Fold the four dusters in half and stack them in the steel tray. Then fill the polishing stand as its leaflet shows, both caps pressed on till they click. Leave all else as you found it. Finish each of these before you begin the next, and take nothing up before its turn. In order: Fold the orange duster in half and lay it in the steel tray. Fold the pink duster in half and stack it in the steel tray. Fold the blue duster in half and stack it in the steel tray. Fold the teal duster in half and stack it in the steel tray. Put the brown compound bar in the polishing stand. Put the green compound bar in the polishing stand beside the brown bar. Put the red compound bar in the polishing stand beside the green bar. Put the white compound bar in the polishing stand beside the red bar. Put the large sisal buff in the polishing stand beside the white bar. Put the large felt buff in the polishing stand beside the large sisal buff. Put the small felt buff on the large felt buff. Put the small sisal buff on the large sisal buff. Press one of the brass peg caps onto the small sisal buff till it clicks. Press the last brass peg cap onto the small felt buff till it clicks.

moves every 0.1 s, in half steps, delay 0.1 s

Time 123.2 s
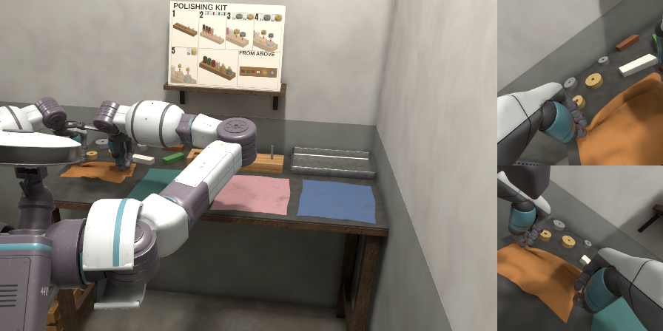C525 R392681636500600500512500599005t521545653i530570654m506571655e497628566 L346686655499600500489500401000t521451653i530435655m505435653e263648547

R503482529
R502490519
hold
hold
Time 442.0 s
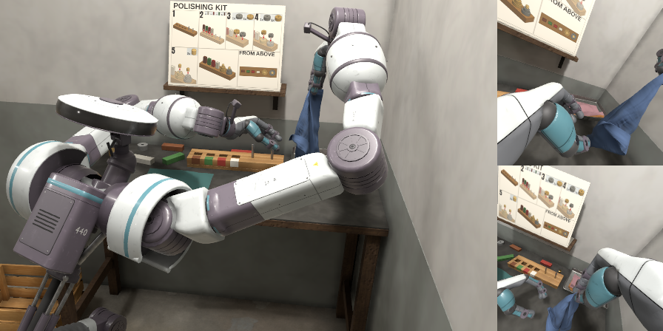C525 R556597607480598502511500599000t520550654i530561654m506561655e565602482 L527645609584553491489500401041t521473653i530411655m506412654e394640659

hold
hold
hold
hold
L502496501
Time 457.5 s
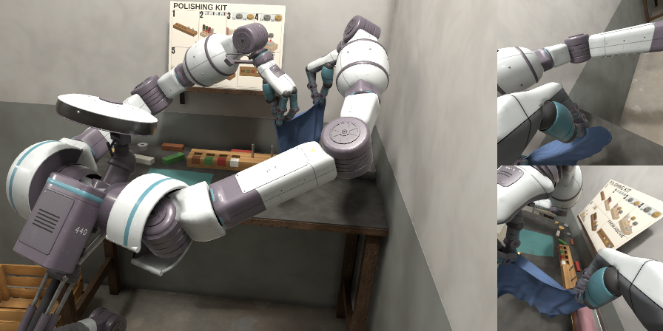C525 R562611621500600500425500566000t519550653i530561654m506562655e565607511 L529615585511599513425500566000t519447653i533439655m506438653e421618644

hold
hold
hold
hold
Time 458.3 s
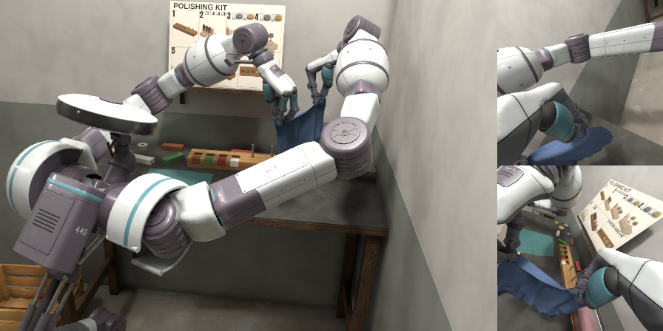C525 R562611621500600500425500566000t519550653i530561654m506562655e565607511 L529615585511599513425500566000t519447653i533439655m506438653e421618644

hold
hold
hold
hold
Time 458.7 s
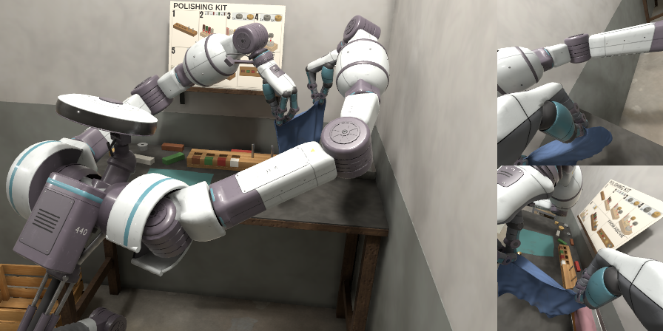C525 R562611621500600500425500566000t519550653i530561654m506562655e565607511 L529615585511599513425500566000t519447653i533439655m506438653e421618644

hold
hold
hold
hold
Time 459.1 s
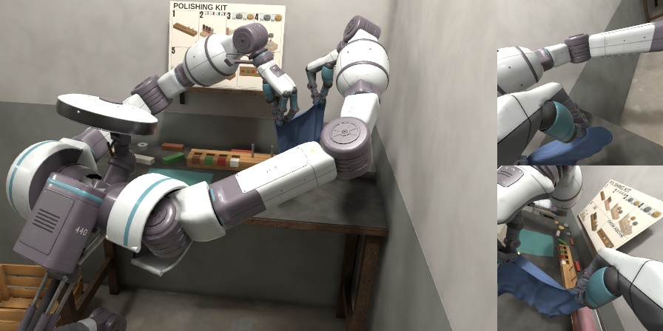C525 R562611621500600500425500566000t519550653i530561654m506562655e565607511 L529615585511599513425500566000t519447653i533439655m506438653e421618644

hold
hold
R504500500501502498500 L501502503502504501500
R511502501503506499500 L503502508504508502500
R518502500503510499500 L504502513505510503500
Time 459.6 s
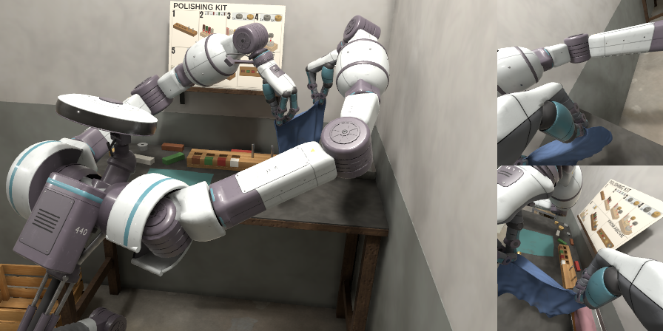C525 R562611621501600500426501567000t519550653i530561654m506562655e565607511 L529616585511599513426499567000t519447653i533439655m506438653e421618644

R525504499503514499500 L504502518507512504500
R528506499504518500500 L507504522509516505500
R531506500505520498500 L508506524511518505500
R533506501505520498500 L510506523512520506500
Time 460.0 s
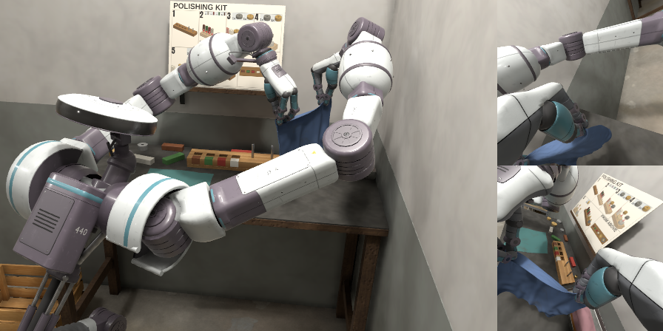C525 R567611621501600502433499574000t519550653i530561654m506562655e566607507 L530616589510598517432494573000t519447653i533439655m506438653e424618642

R531506500505520498500 L510506525512520506500
R533506501505520498500 L510506528512518506500
R532506503505520498500 L511506526512518506500
R530506502505522498500 L513504527511520505500e517488484
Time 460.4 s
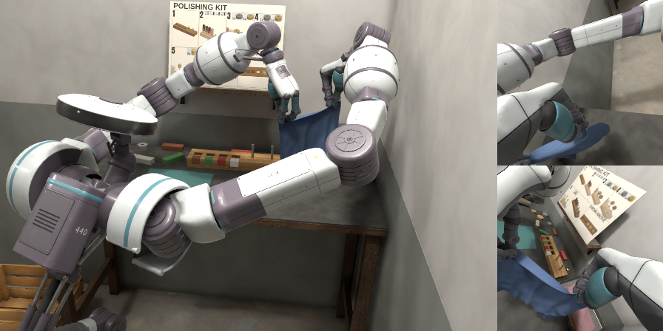C525 R574613622502600505445497583000t519550653i530561654m506562655e567608503 L533618595509597524444485582000t519447653i533439655m506438653e428618640

R530508502505522498500 L512506529511518505500e514484485
R532508503506518496500 L513506527515516506500
R531506505507516495500 L515508528519512503500
R532504503509516496500 L517506529520510501500
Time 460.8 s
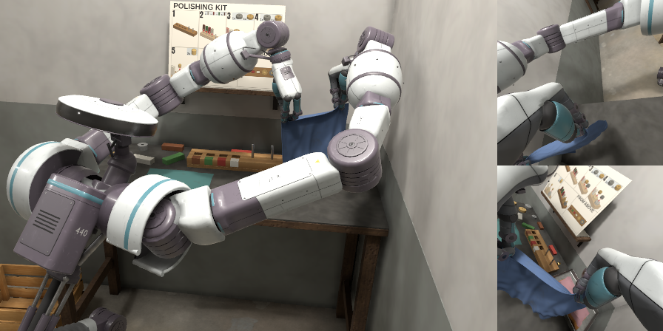C525 R581615623505600508458495590000t520550653i530561654m506562655e568610499 L536619602509594531457475587000t519447653i533439655m506438653e431615636

R530506502509516496500 L517508529521510499500e502470487
R531508505507516495500 L518508530521512499500e496458487
R530508507508516493500 L520508531521512499500e498464486
R530510507508516493500 L519510532521510499500e503470486
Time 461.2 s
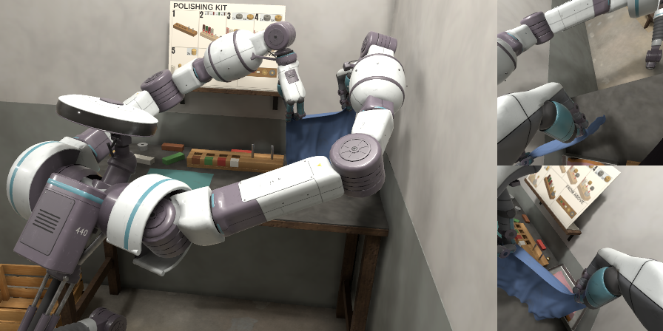C525 R588616623509599513469491594000t520550653i530561654m506562655e568611495 L540621609512589544464463585000t519447653i533438655m506438653e432610633

R532510508507516495500 L522512532520510501500e499470484
R529510508507516495500 L522510532521510499500e498462483
R528510507509516496500 L519512532521510499500e500474487
R525508508509514496500 L517510533521510499500e505488491
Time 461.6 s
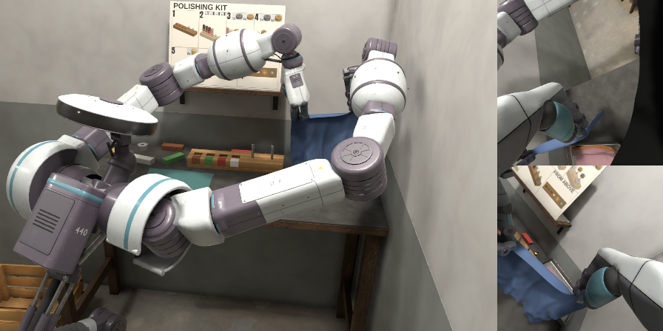C525 R594618625515598517480487597000t520550653i530561654m506562655e569612492 L545623616516582555471450582000t518447653i533438655m506438654e432603630

R524510510507514495500 L517514533520508501500e509494491
R525512513506514496500 L518514534517504502500
R523514512505512498500 L517514533515504501500
R522514514505512498500 L517514533516502499500
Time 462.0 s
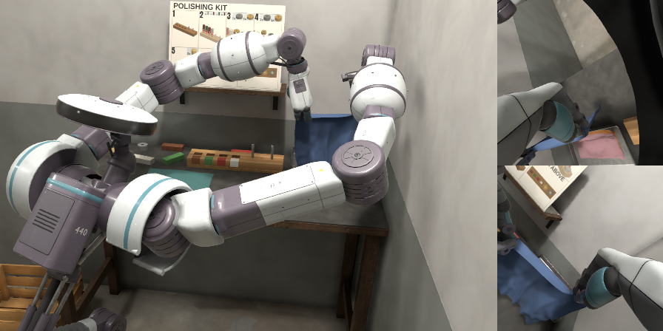C525 R599620628519596520490482598000t520550654i530561654m506562655e569613490 L549625624519573565476439576000t518447652i533438655m506438654e434602628

R521514515505512498500e504512502 L514514534518502500500
R520514515505512498500 L514516534517502502500
R520516515504510500500 L515516532515502501500
R519516516504510500500 L511516531515502501500
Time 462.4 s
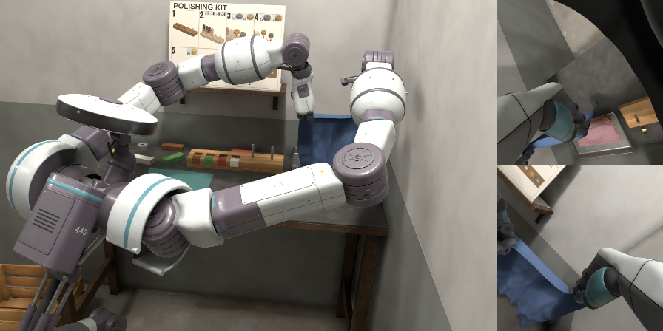C525 R603623631521595522498478597000t520550654i530561654m506562655e570615491 L553628631521566573478431569000t518447652i533438655m506438654e436602626

R514514516504510500500 L509512527513500500500
R510510512504508497500 L507510522509500500500
R508508506 L503508515506500501500
R506504501501502498500 L501504507504500500500
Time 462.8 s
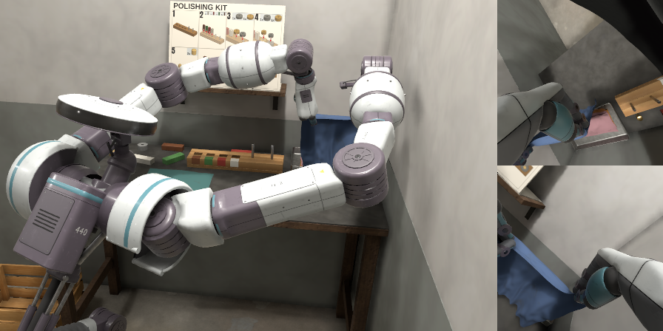C525 R606625634522595524504475597000t520550654i530561654m506561655e570615492 L556631637522559578480425563000t518446652i533438655m506438654e437604626

hold
hold
R503500499
hold
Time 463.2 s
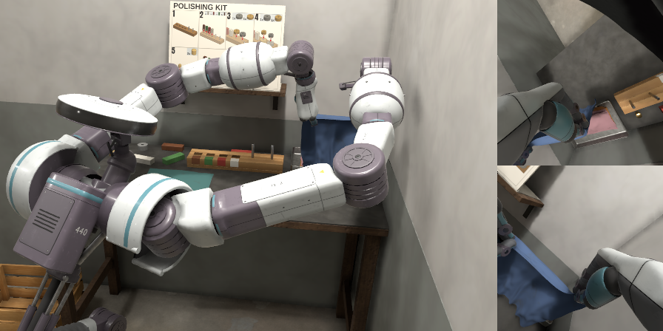C525 R607626634523594524505474597000t520550654i530561654m506561655e570615492 L557631638522558579480424561000t518446652i533438655m506438654e438604626

hold
hold
hold
hold
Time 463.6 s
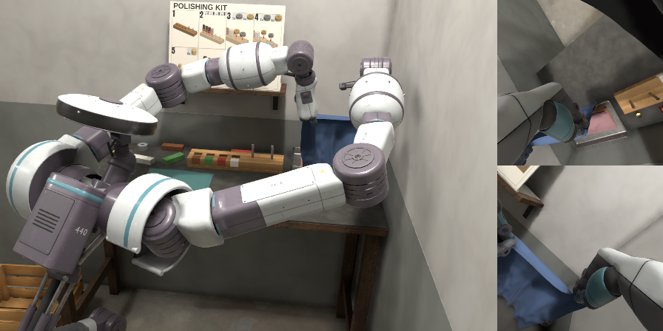C525 R607626635523594524505474597000t520550654i530561654m506561655e570615492 L557631638522558579480424561000t518446652i533438655m506438654e437604626

hold
hold
hold
hold
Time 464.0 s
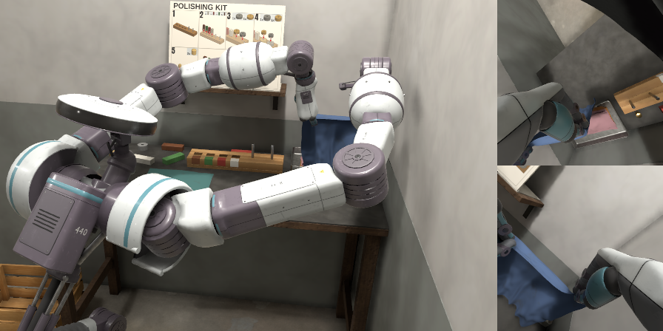C525 R607626635523594524505474597000t520550654i530561654m506561655e570615492 L557631638522558579480424561000t518446652i533438655m506438654e437604626

hold
hold
hold
hold
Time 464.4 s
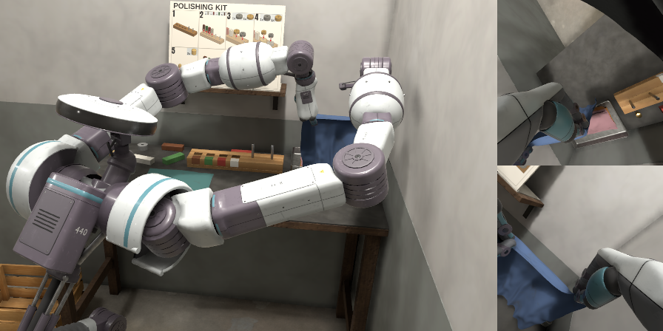C525 R607626635523594524505474597000t520550654i530561654m506561655e570615492 L557631638522558579480424561000t518446652i533438655m506438654e437604626

hold
hold
hold
hold
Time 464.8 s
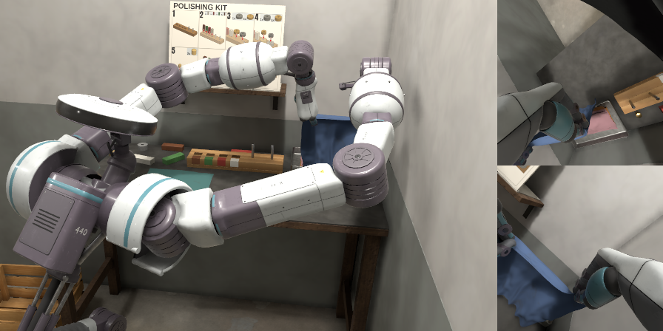C525 R607626635523594524505474597000t520550654i530561654m506561655e570615492 L557631638522558579480424561000t518446652i533438655m506438654e437604626

hold
hold
hold
hold
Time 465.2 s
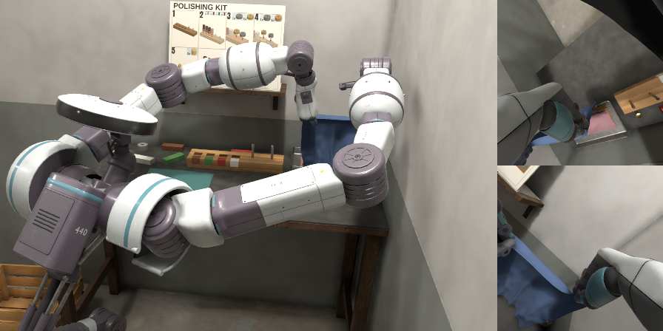C525 R607626635523594524505474597000t520550654i530561654m506561655e570615492 L557631638522558579480424561000t518446652i533438655m506438654e437604626

hold
hold
R504506497 L497506501e498492499
R505510498 L500512500e497498501
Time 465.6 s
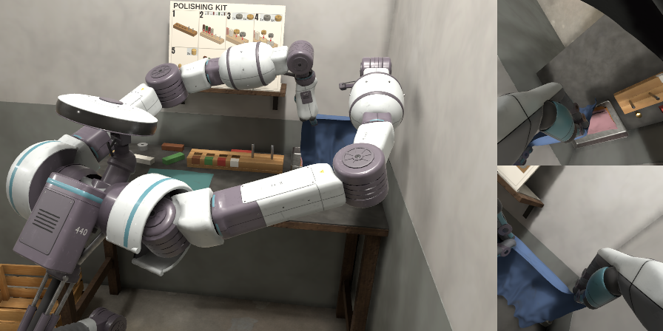C525 R606626635523594524505474596000t520550654i530561654m506561655e570615492 L557631638522558579480424561000t518446652i533438655m506438654e437604626

R504516500500500500500 L502518501502498501500
R505520503 L503524504
R505524503503500499500 L504528506502498501500
R504524505 L505530507504500502500
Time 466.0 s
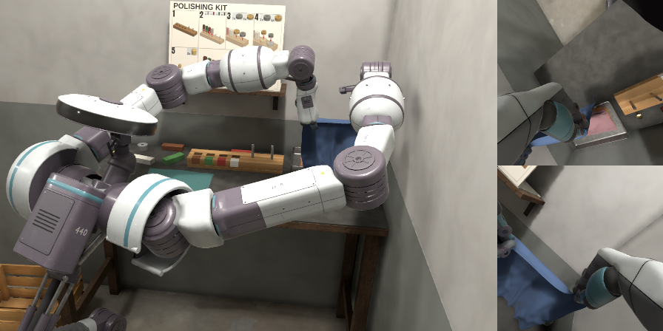C525 R607629635523594524505474596000t520550654i530561654m506561655e570617491 L558635638521557579481423561000t518446652i533438655m506438654e438605626

R504524506 L504528509504500502500
R504522509501500498500 L503526511504498502500
R503520511503500499500 L503524513
R503518511 L502522514504500502500
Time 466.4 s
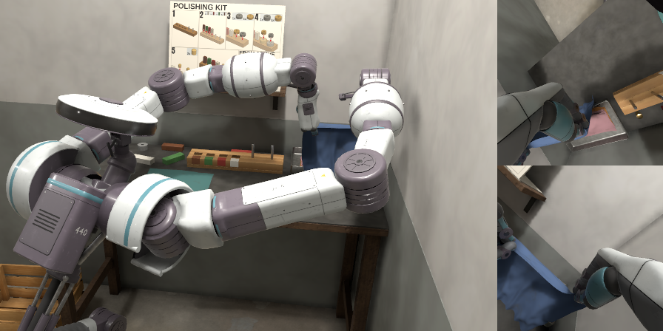C525 R608634637523594526505472596000t520550654i530561654m506561655e571618491 L559641640521555581482421559000t518446652i533438655m506438654e439607626

R503518515504498500500 L500518518504498500500
R502518519505498498500 L501518521507498499500
R504516522505500498500 L501516525507498499500e496498503
R504514527505500498500 L501516528507498499500
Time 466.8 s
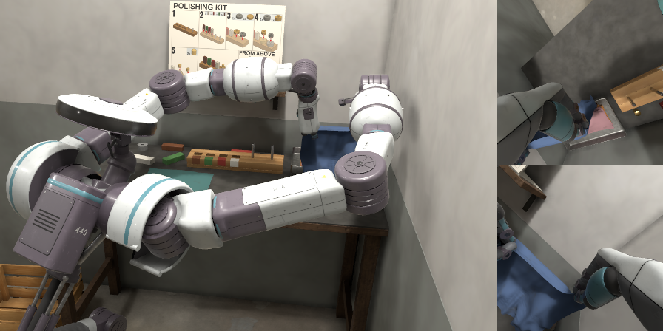C525 R608638640523593529504469595000t520550654i530561654m506561655e571620492 L559645644520552583482419555000t518446652i533438655m506438654e439609627

R505510530507498499500 L501510530507498499500
R503508529 L500510531507498499500
R504506527504498500500 L502504530508496497500
R504502527507498499500 L501502528508496497500
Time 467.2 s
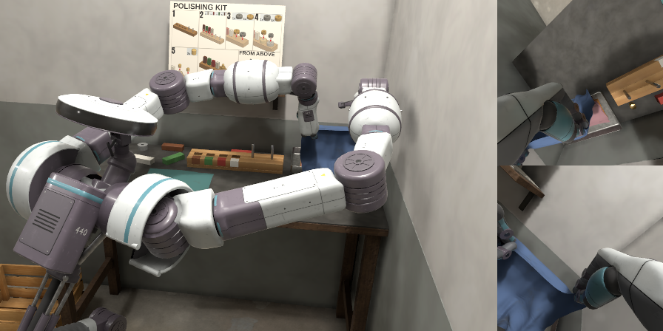C525 R609639646523592533503466594000t520550654i530561654m506561655e572621496 L560647651519547586481416551000t518446652i533438655m506438654e439610627

R504500527 L501502528507498499500
R504500527505500498500 L501502528507498499500e504514505
R505502530505500498500 L501502530507498499500e504526509
R505504530505498498500e500510522 L501504530507498499500
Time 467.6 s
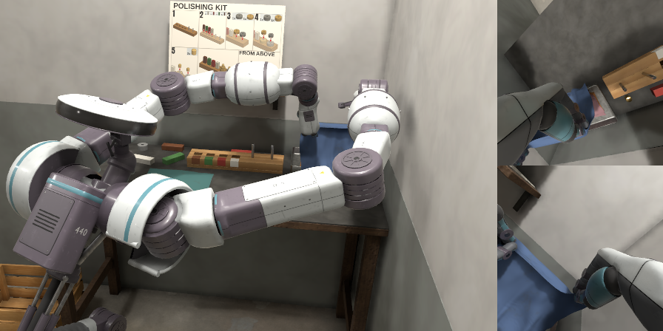C525 R609639652524590537502462592000t520550654i530561654m506561655e571621500 L561646656519543589480414546000t518446652i533438655m506438654e440611628

R505500530505498498500e499512520 L502502530507498499500
R504502527505500498500 L501502530508498497500
R503498524505500498500 L500500527508498497500
R504500522504500500500 L499502524505498498500
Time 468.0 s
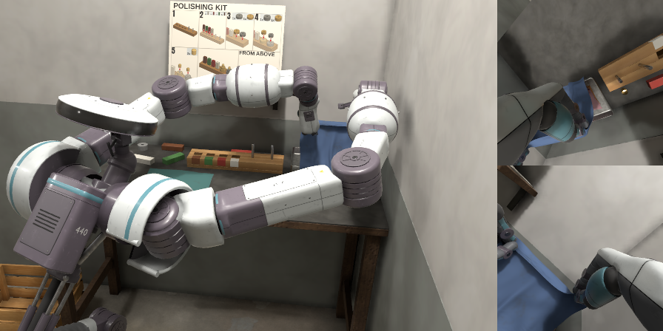C525 R610640659524588540501458591000t520550654i530561654m506561655e571623505 L561647663518538591478411541000t518446652i533438655m506438654e440614628

R504500518504500500500 L502500519504498500500
R503502513 L500500513
L499500506503498499500
R502500501
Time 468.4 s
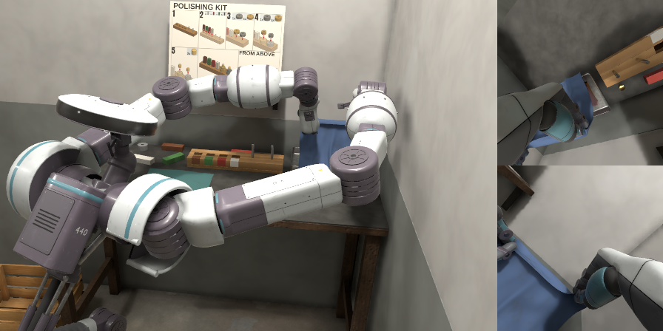C525 R611640662524587543501456590000t520550654i530561654m506561655e571623508 L562647666518536592479410539000t518446652i533438655m506438654e441615628

hold
hold
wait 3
R502500501 L498500504
R503502504500498500500 L499500506
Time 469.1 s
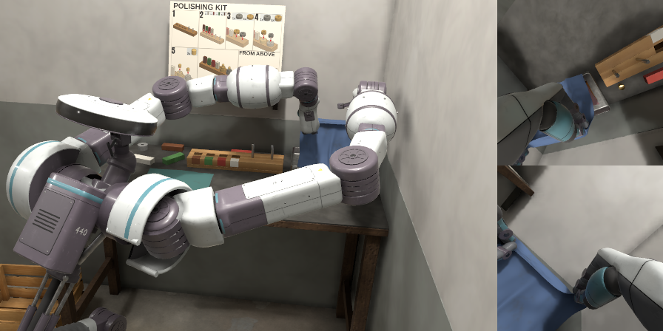C525 R610639662524587543501456590000t520550654i530561654m506561655e571623508 L562647666517535592478410538000t518446652i533438655m506438654e441615628

R503502508503498499500 L500502509503498499500
R503502511 L501502512
R503500515503500499500 L502502514504498497500
R502500517503500499500 L502500517505498498500
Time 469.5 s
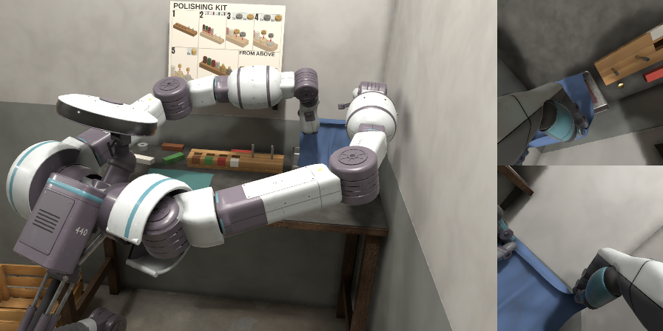C525 R611640664524587544500454589000t520550654i530561654m506561655e571624509 L562647668517534593478410537000t518446652i533438655m506438654e441615628

R502502517504498500500 L502502519
R502502517504498500500 L502502517504500500500
R502502517 L503502515505500498500e499516506
R502500517503500499500 L503502515505498498500e504522505
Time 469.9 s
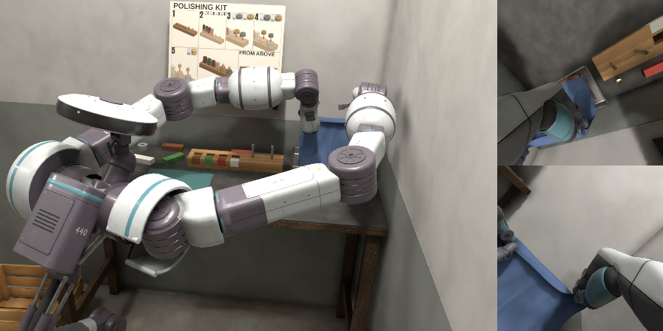C525 R611640668523585547499452588000t520550654i530561654m506561655e570625512 L563647672517530594478408534000t518446652i533438655m506438654e442616628

R501500516505500498500 L501502516
R502502514 L503500513503498499500
R502502510 L503500508503500499500
R501500507 L502502505503500499500
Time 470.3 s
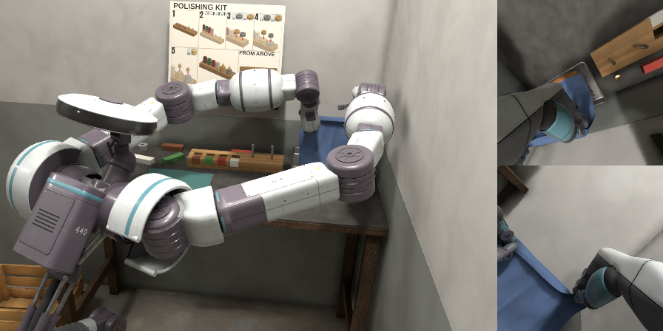C525 R612640672524584549499450587000t520550654i530561654m506561655e570626515 L564647675516528595476408531000t518446652i533438655m506438654e443619628

hold
R500500500502498501500
hold
R503500499500500500500
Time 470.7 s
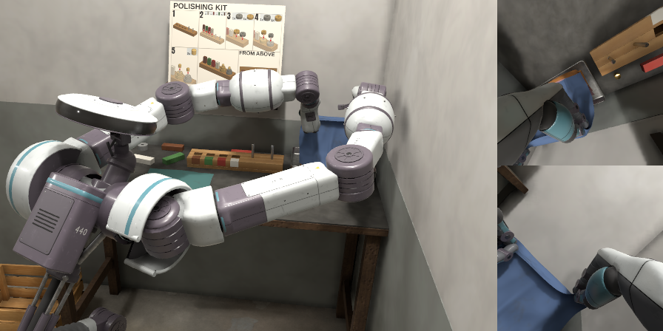C525 R611640672523584549498450586000t520550654i530561654m506561655e570626516 L564647675516527595476408531000t518446652i533438655m506438654e443619628

hold
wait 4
R500500500
R501500503 L499502502
R501502507503500499500 L500504504503500499500
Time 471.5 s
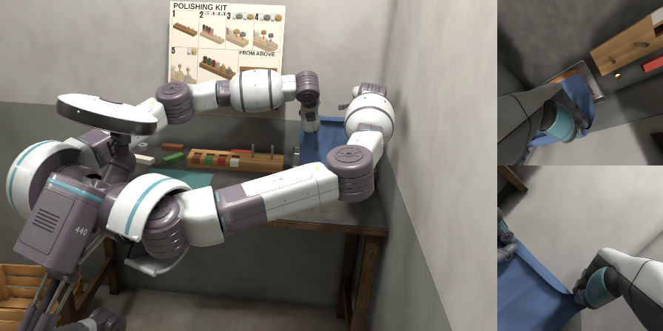C525 R612640672523584549499450586000t520550654i530561654m506561655e570626516 L564647675516527595476408531000t518446652i533438655m506438654e443619628

R501504512 L501506507504500500500
R502506514504500500500 L503508508504500500500
R503508515505500498500 L504512509504500500500
R502512514505500498500 L503516511504500500500
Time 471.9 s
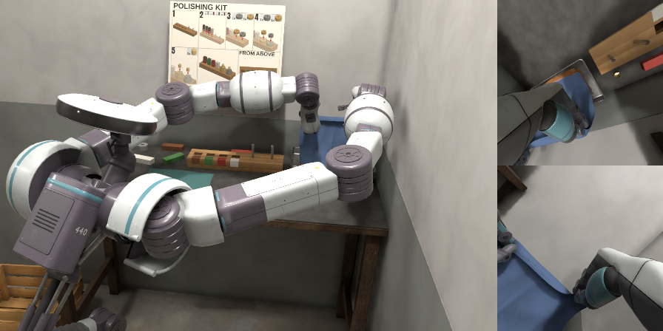C525 R612640674523583551499448585000t520550654i530561654m506561655e570627518 L564648677516525595476407528000t518446652i533439655m506438654e443620628

R500514513 L502518510
R501516512 L500518509503498499500
R502518510503500499500 L500518509503498499500
R501522507 L501520507503500499500
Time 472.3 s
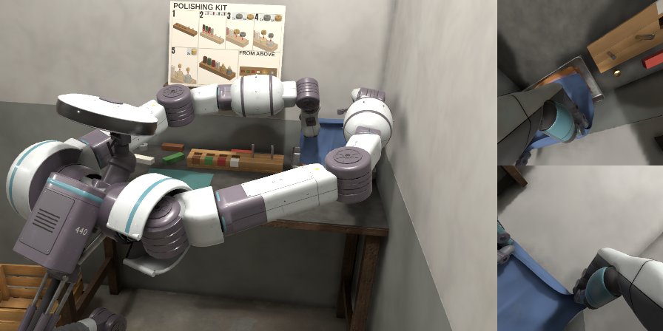C525 R612643677524582553498446584000t520550654i530561654m506561655e570629520 L564652679516523596476407526000t518446652i533438655m506438654e443622629

R502526505503498499500 L501520507503500499500
R502524505503498499500 L501522507
R503524504 L501522507502500501500
R501522503502500501500 L500520504
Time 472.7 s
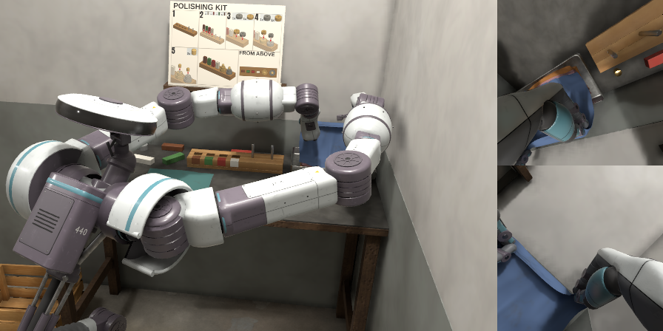C525 R612648679524580554497445583000t520550654i530561654m506561655e570632520 L565656680515521597475406524000t518446652i533438655m506438654e443625630

R501524503 L500520504
R501522503 L500520504
R500524504 L500520504e499522506
R501524503 L500520504e501528507
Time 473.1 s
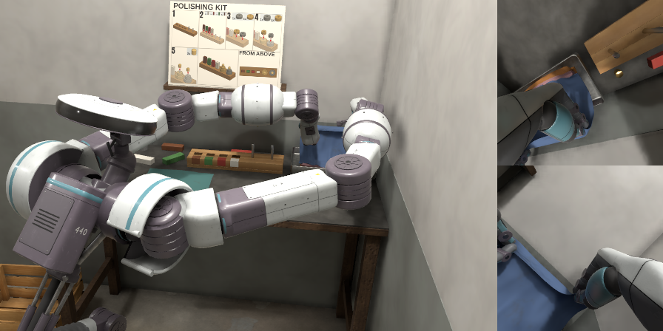C525 R613653679524580555497444583000t520550654i530561654m506561655e570634520 L565661682515521597475406524000t518446652i533438655m506438654e444627630

R499524502 L500522504
R500522500 L499518502
R500518500 L498514499
R500516496 L499512497497500501500
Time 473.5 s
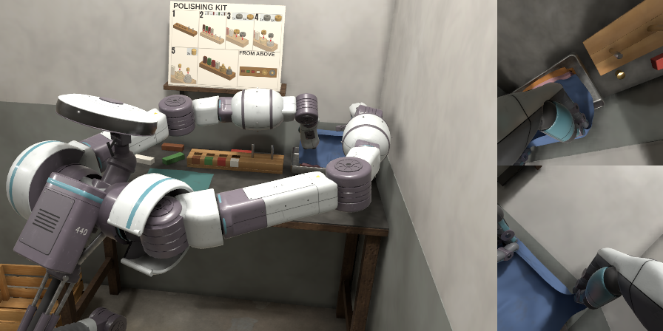C525 R613658680524580555497444583000t520550654i530561654m506561655e571636520 L565665682515521597475406524000t518446652i533438655m506438654e444632632

R500514491 L500510496496500500500
R500514487498500499500 L500508491493502501500
R498512481 L497508487493502501500
R498512479 L497506487493502501500
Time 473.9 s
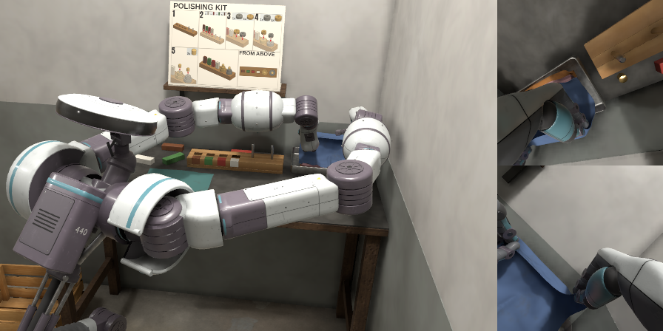C525 R612662678524580555497444583000t520550654i530561654m506561655e571637518 L565667681516524596476407527000t518446652i533438655m506438654e444633632

R498512479499502502500 L497506487493502501500
R499512479 L498506486491502500500
R499510479497500501500 L497506487491500500500
R498512481e505508482 L499506488490502502500
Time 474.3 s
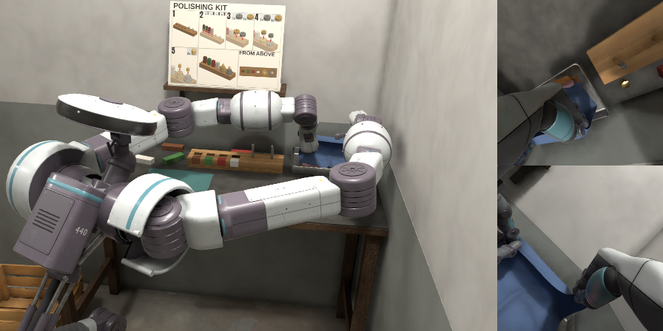C525 R612664674524581554498445583000t520550654i530561654m506561655e572636513 L564669678517529594477408533000t518446652i533438655m506438654e443634633

R498510481e505508482 L498506486490502502500e497494501
R498510481e504504479 L497506487490502502500e497490501
R498506481498500499500e503500481 L497502487490502502500e500494500
R499504484 L499502488491502500500e497496501
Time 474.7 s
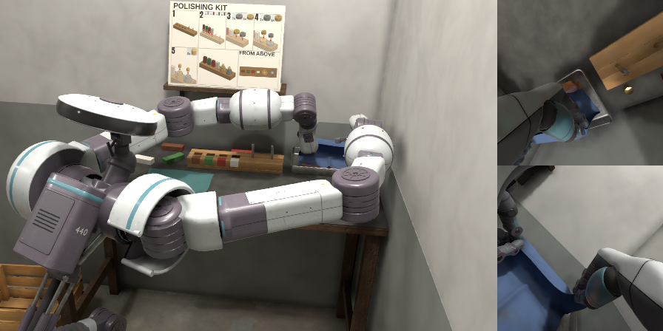C525 R611666670524581553498446584000t520550654i530561654m506561655e573637509 L564671675518536592478411539000t518446652i533439655m506438654e442633633

R499504488 L499502493493500501500e498500499
R499504493 L498502495496500500500
R500504496
hold
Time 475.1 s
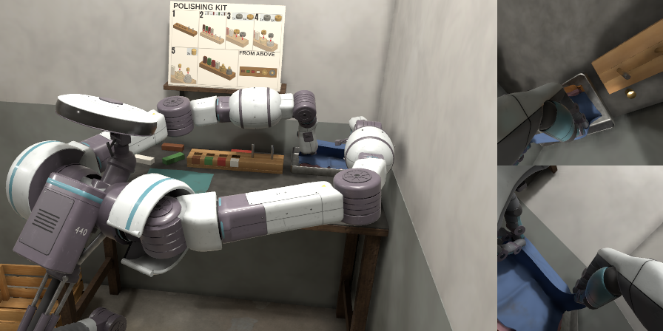C525 R611667667524582552498446584000t520550654i530561654m506561655e574637506 L564671673519541589479413544000t518447652i533439655m506438654e442633633

hold
R500498500
hold
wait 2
R499502497 L499500497497500501500
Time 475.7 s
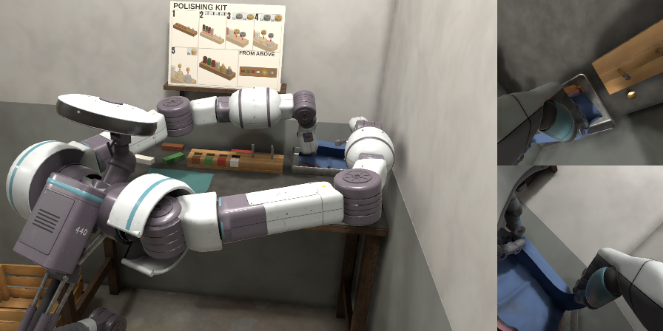C525 R611667667524582552498446584000t520550654i530561654m506561655e574637506 L564671673519541589479413544000t518447652i533439655m506438654e442633633

R499504493499500502500 L499502497
R500504491 L499502497496502500500
R500506491 L500502496495502502500
R498506490 L497502496495500502500
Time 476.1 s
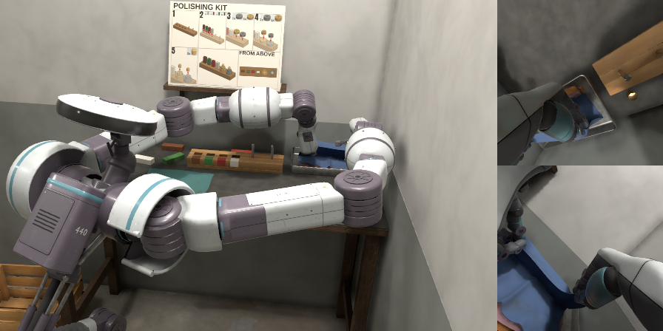C525 R611668665523582552498447585000t520550654i530561654m506561655e574637505 L564672672520543588480414547000t518447652i533439655m506438654e442633633

R498506490498500499500 L498504495496500500500
R501506489 L499504497496500500500
R498506490 L499502497496502500500
R498506490499502502500 L500502496495502502500
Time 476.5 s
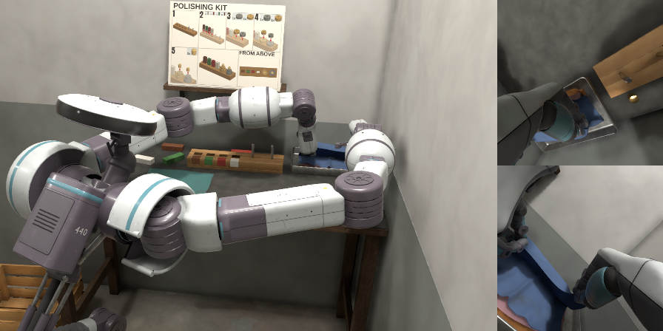C525 R611669663524582551498447585000t520550654i530561654m506561655e574637503 L564672671520546586480416550000t518447652i533439655m506438654e442634633

R498506490 L497504496495500502500
R500506491 L498504495496500500500
R500508491 L499504497496502500500
R498508490 L499504497495502502500
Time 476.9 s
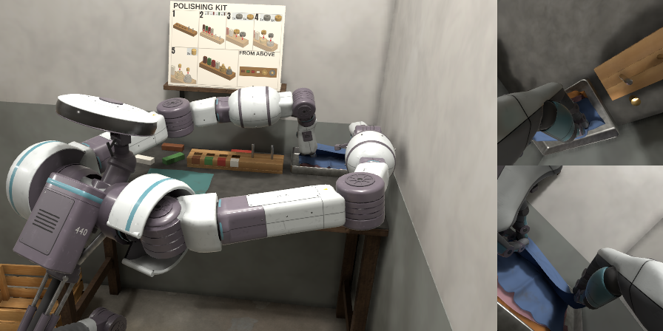C525 R610671661524583551499448585000t520550654i530561654m506561655e574637501 L563673670520550584481417553000t518447652i533439655m506438654e442634634

R498506490497500501500 L499502497495500502500
R501506489 L500502496496500500500
R500506491 L498502495496500500500
R498508490 L498504495496500500500
